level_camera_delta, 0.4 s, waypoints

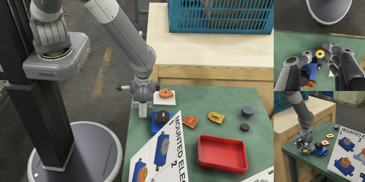R 14 732 711, 0 100 9, 2 -9 100, 26, tips 0 -24 175, 30 16 177, 0 26 179, -30 18 177. Base. Camera 1586, -1 66 75, 100 2 0

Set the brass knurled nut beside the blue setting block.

R500509500500500500485t500507497i500501500m500487496r500500500 B501500500
